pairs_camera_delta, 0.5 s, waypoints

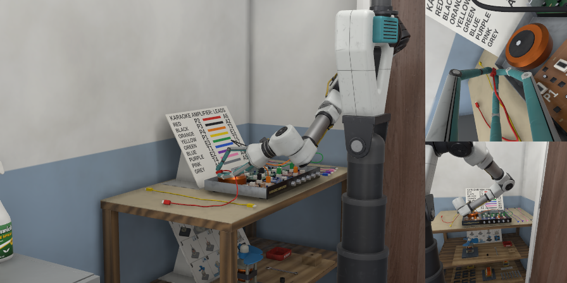R 29 112 2180, -73 41 55, 40 91 -13, 5, tips 0 -17 199, 4 2 199, -5 2 198. Base. Camera 1345, 0 -99 -15

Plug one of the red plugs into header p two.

rotation rx=-0.1 ry=+0.0 rz=-0.1 thumb thumb_x=+0 thumb_y=+7 thumb_z=-2 index index_x=-11 index_y=-6 index_z=-5 middle middle_x=+11 middle_y=-5 middle_z=-4
